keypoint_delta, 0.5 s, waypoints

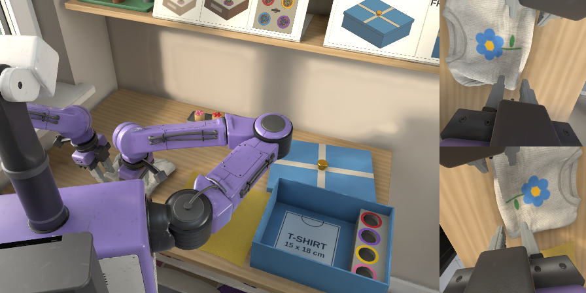R -218 797 779, -6 98 21, 43 -16 89, 31. L -326 798 829, 19 98 9, -39 16 -90, 31. Base. Camera 841, 1 64 77, 100 -1 0

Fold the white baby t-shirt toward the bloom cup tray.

R499476498491499480494506489 L500476499489499478494506487 B500500500
